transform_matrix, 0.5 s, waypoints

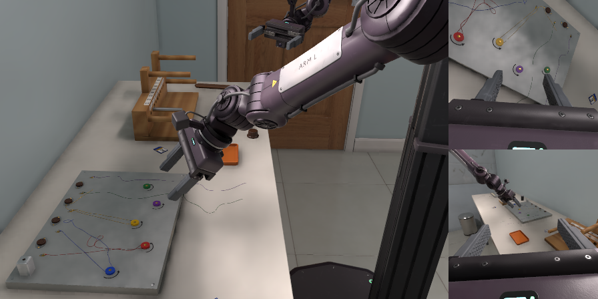R 327 -233 1039, 25 96 -7, 96 -25 10, 110. L 415 304 880, 62 11 -77, 54 -77 32, 66. Base. Camera 113 944 1327, 25 -84 -48, -96 -29 0
right matrix: -0.076 0.964 0.254 0.327 0.092 -0.247 0.965 -0.233 0.993 0.097 -0.070 1.039; gripper: 0.110
left matrix: 0.561 0.545 0.623 0.415 0.624 -0.773 0.114 0.304 0.544 0.325 -0.774 0.880; gripper: 0.066
base: 0.000 0.000 0.000

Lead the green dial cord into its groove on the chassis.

right matrix: -0.077 0.964 0.254 0.327 0.093 -0.247 0.965 -0.233 0.993 0.097 -0.071 1.039
left matrix: 0.784 0.141 0.605 0.337 0.097 -0.990 0.106 0.283 0.614 -0.024 -0.789 0.869
